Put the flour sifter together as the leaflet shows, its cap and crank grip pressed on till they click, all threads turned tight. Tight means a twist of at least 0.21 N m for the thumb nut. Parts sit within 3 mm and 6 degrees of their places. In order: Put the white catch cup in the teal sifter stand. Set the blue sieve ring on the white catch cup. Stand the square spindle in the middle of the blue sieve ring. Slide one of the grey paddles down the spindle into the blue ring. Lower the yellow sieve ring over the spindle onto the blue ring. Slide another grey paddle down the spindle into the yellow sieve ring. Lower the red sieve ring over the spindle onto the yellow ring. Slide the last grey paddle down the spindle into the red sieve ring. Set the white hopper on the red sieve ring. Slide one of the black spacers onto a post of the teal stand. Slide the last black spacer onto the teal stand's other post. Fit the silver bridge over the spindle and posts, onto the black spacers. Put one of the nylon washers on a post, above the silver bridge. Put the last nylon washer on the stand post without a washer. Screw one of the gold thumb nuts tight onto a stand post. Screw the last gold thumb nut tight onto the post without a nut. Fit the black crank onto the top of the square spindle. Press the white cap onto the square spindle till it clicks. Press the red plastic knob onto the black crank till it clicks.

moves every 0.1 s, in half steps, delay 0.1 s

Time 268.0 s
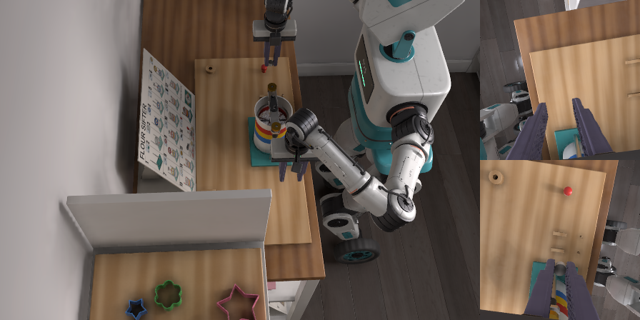C560 R532836530500600501600500506017e557779600 L543830425500600500400500496038e599789382

R505476401e484472413
R505476401e487478411
R505476401e491482408
R503478407
R504480417
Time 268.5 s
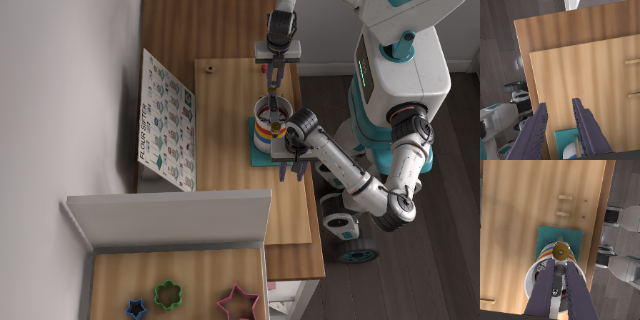C560 R534830506500600501600500506017e554774579 L543829425500600500400500496038e599789382

R502484438
R500490458
R500496480
hold
hold
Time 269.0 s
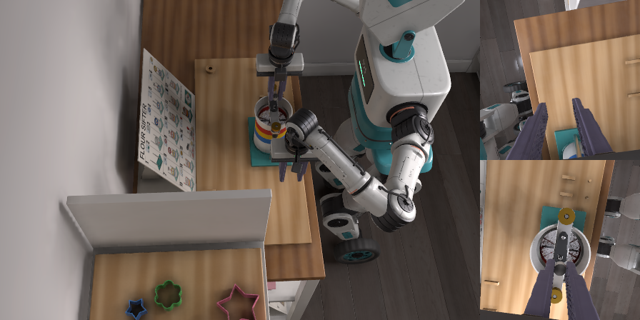C560 R534827493500600500600500506017e554772564 L543830425500600500400500496038e599789382

hold
R500512500
R500528500
R500538502
R500540502
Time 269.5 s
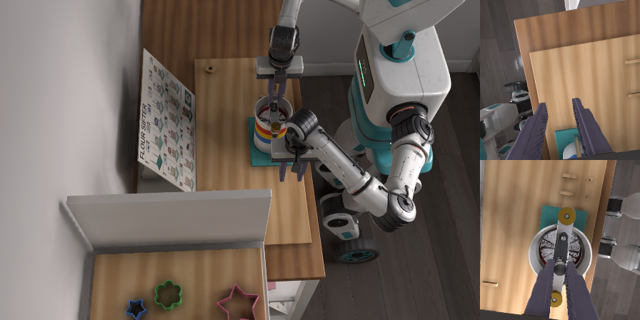C560 R534831493500600500600500506017e553774565 L543830425500600500400500496038e599789382

R500532500
R500522500
R500516500
R500514500
R500514500
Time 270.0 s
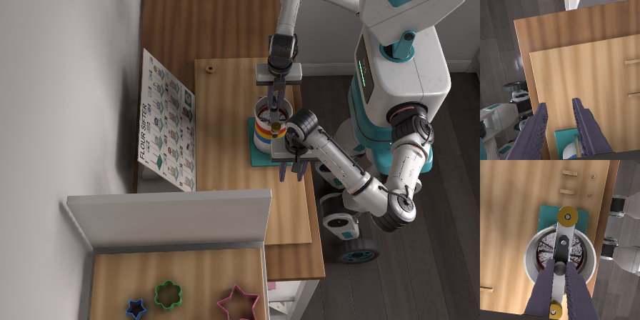C560 R534838493500600500600500506017e551777566 L543830425500600500400500496038e599789382

R500514500
R500516500
hold
R500508500
R500502500
R498496500
R500490500
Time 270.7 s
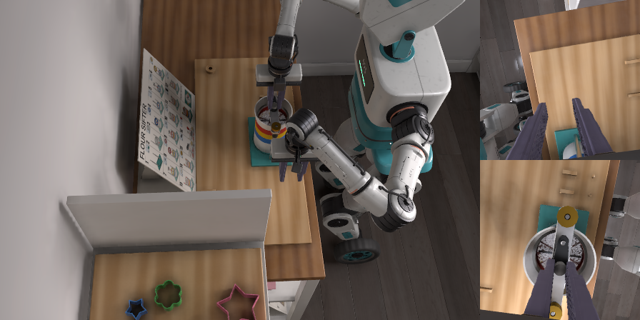C560 R534839493500600500600500505017e551777566 L543830425500600500400500496038e599789382

R500490500
R500494500
hold
hold
R500500500
R500504500500500500511
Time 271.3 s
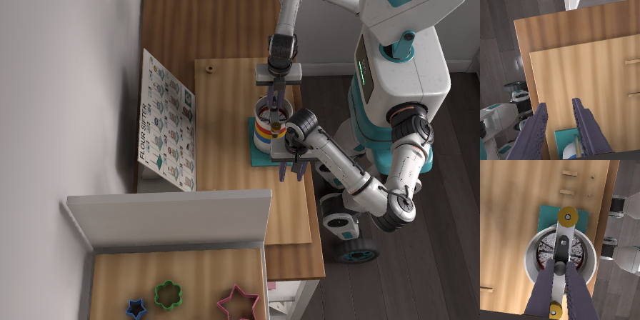C560 R534838493500600500600500506017e551777566 L543829425500600500400500496038e599789382

R500506500
hold
hold
R502498500
R500486500
R500470500500500500515
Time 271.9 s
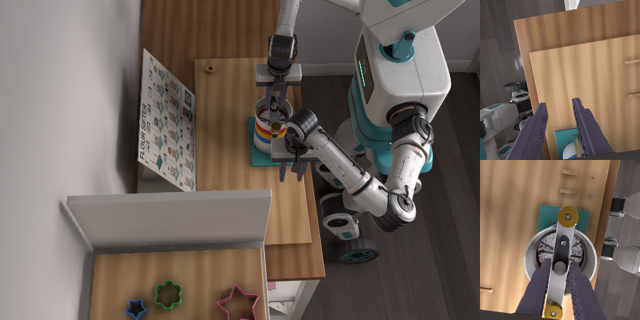C560 R534838493500600500600500506028e551777566 L543830425500600500400500496038e599789382

R500454504
R501446512
R499464530
R497492551e505490548
R495516573
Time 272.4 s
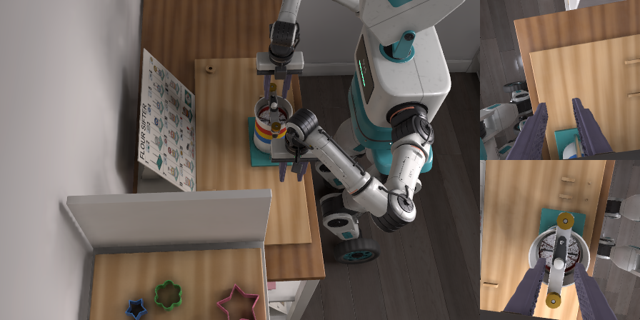C560 R534828497500600500600500506043e553773568 L543830425500600500400500496038e599789382

R495528589
R495534597
R495534599
R495534599
R495534597
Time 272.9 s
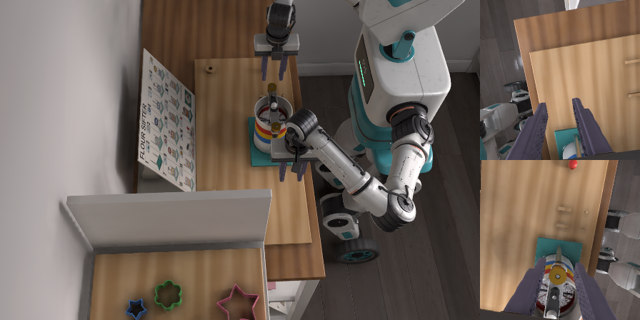C560 R533835521500600499600500506043e555777592 L543830425500600500400500496038e599789382

R495534597e530524583
R495534599
R495534597
R497538597
R497546591
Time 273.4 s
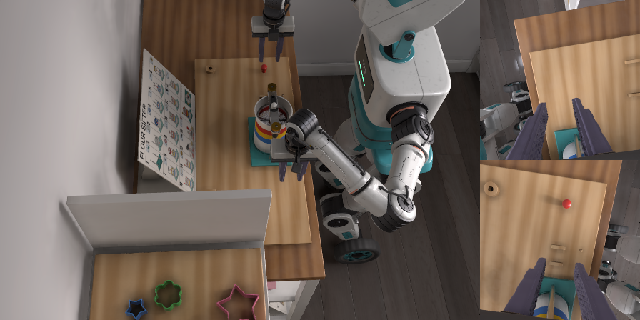C560 R531845548500600499600500506043e563786616 L543830425500600500400500496038e599789382

R496558583
R497572571
R497584557e530536535
R497588536e518530522
R498584520
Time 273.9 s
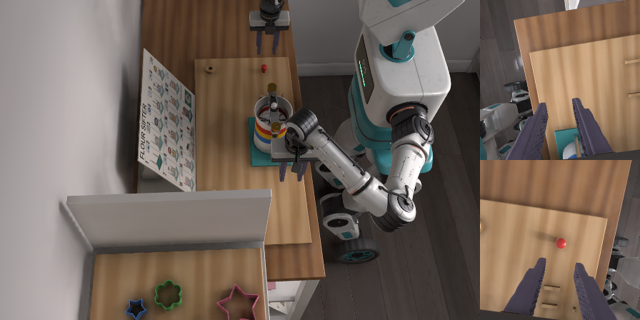C560 R531863569500600500600500506043e573797631 L543830425500600500400500496038e599789382

R499564510
R500542504
R500520500
R500506500
hold
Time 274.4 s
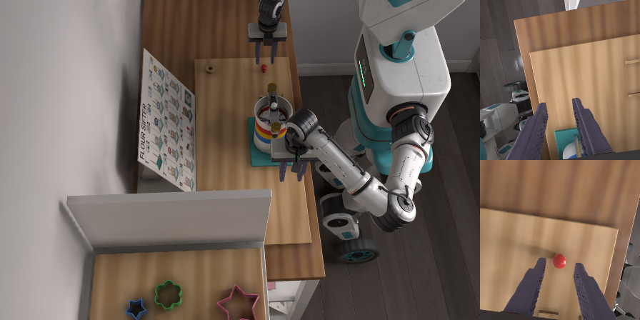C560 R531878572500600500600500506043e574803632 L543830425500600500400500496038e599789382

hold
R500510500
R500520500
R500532500
R500538498
R500532500
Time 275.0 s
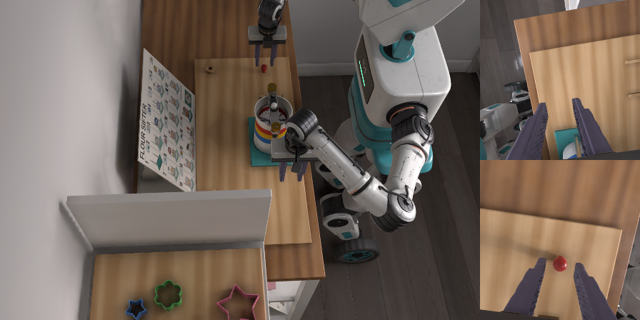C560 R530882572500600500600500506043e574804632 L543830425500600500400500496038e599789382

R500522500500500500460
R500512500500500500460
R500506500500500500460
hold
R500500500500500500476
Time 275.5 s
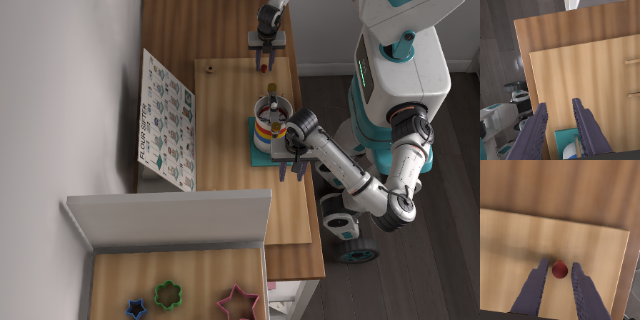C560 R530888572500600500600500506024e573806632 L543830425500600500400500496038e599789382

hold
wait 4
R500482500
R500462500
R500438498e504474500
R499416494e502464496
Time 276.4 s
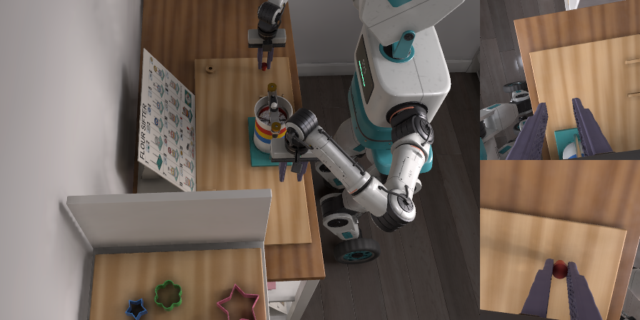C560 R530884572500600500600500506021e574805632 L543830425500600500400500496038e599789382

R500402482500500500500e497464492
R503400468e486458479
R503406451
R502416436
R502430421
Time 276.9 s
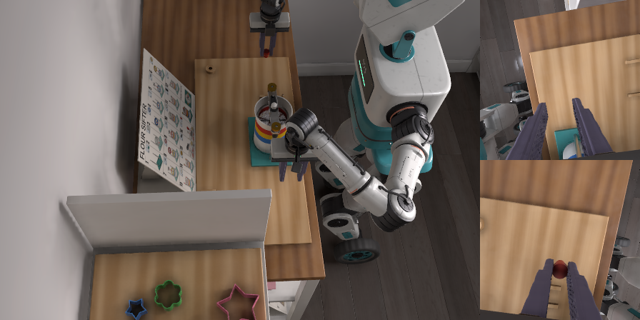C560 R531858565500600500600500506021e571794628 L543830425500600500400500496038e599789382

R505440409
R505448403
R505452401e462458419
R505454401e470458419
R505454401e476462416
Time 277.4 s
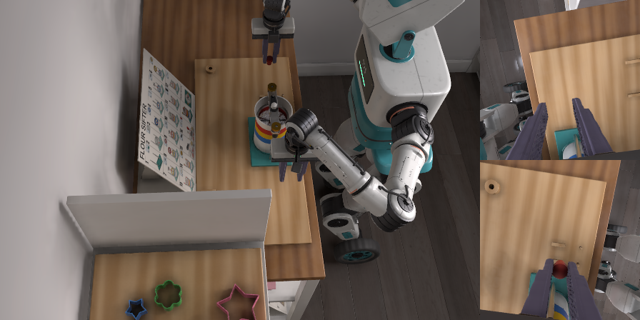C560 R532841540500600501600500506021e560783609 L543830425500600500400500496038e599789382

R505454401
R503454403
R503456407
R504460415
R504470435
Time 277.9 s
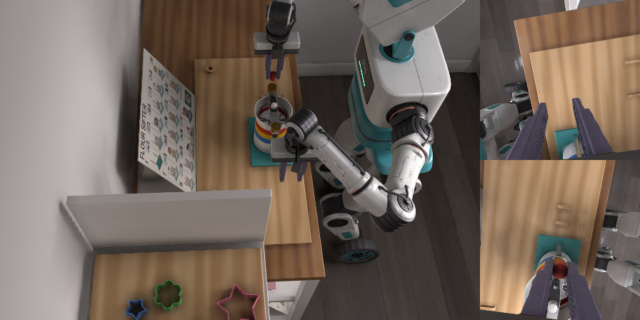C560 R533828513500600501600500506021e554774584 L543830425500600500400500496038e599789382

R502482460
R500492482
hold
hold
hold
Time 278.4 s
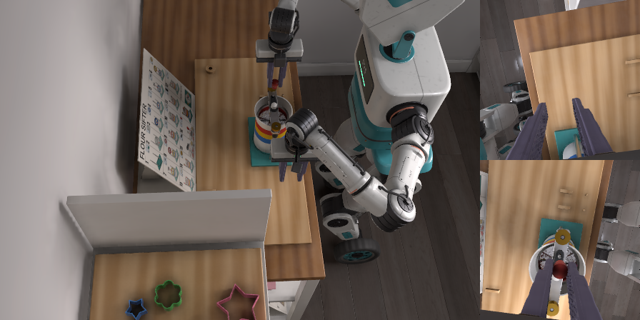C560 R534824503500600500600500506021e554771574 L543830425500600500400500496038e599789382

R498518500
R498534500
R500542502
R500540502
R500532500
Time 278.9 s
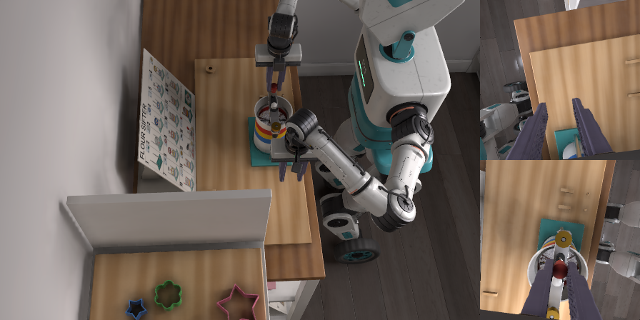C560 R534830503500600500600500506021e553774575 L543830425500600500400500496038e599789382

R500524500
R500520500
R500518500e500500502
R500516500
R500522500
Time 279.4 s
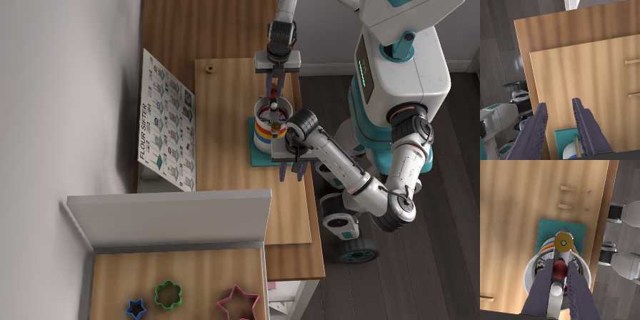C560 R534836503500600500600500506021e552776576 L543829425500600500400500496038e599789382

R500524500
R500520500
R500514500
R500506500
R500496500
R500490500
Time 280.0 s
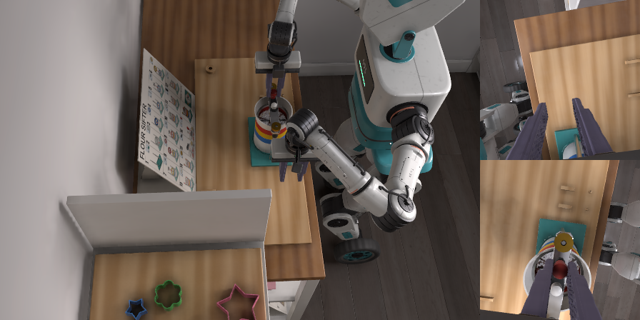C560 R534836503500600500600500506021e552776576 L543830425500600500400500496038e599789382

R500490500
hold
hold
R500500500
R500506500498500500512
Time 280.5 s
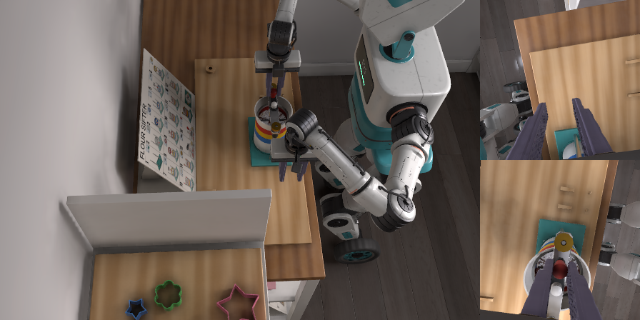C560 R534835503500600500600500506021e552775575 L543830425500600500400500496038e599789382

hold
R500502500
hold
R502498500
R500486500
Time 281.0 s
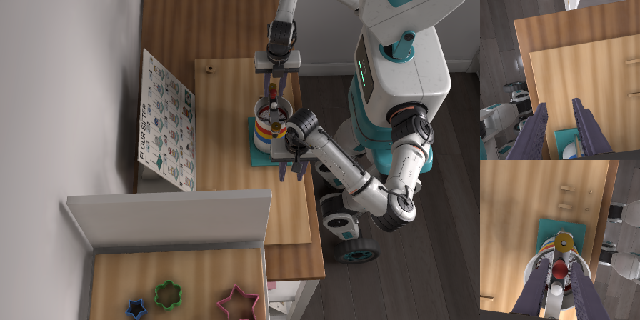C560 R534836503500600500600500506033e552776576 L543830425500600500400500496038e599789382

R500468500
R500448502
R503438510
R507448533
R510466559
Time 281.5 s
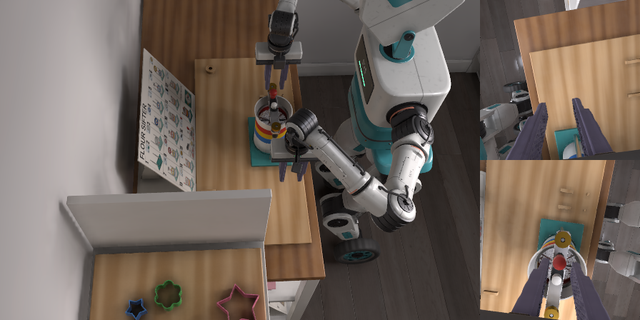C560 R534826504500600499600500506033e554772575 L543830425500600500400500496038e599789382

R512480581
R515486595
R517490595e526502586
R516494587
R510496565
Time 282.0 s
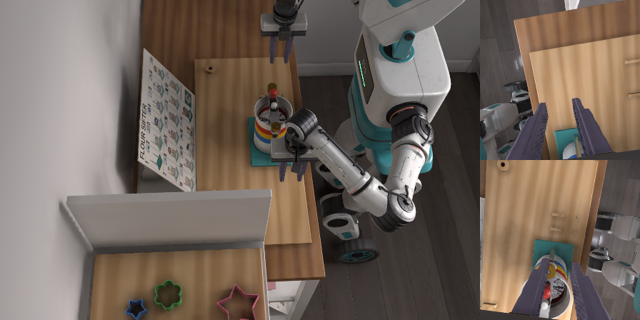C560 R537819526499600499600501506033e559771596 L543830425500600500400500496038e599789382

R506496542
R504498518
hold
R500500500
hold
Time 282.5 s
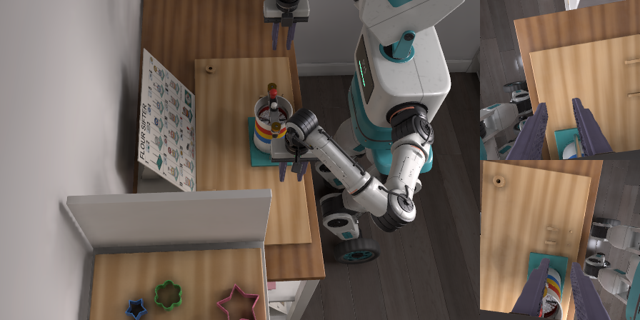C560 R539819536500600499600500506033e563773605 L543830425500600500400500496038e599789382

hold
hold
hold
hold
hold
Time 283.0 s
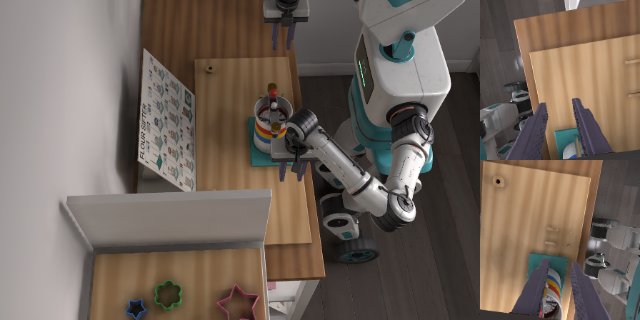C560 R539819536500600500600500506033e563773604 L543830425500600500400500496038e599789382

hold
hold
hold
hold
hold
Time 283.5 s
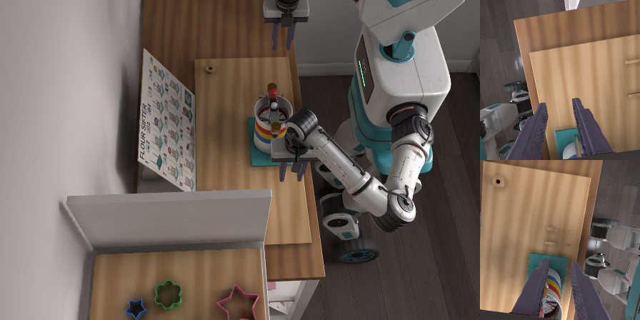C560 R539819536500600500600500506033e563773604 L543830425500600500400500496038e599789382

done
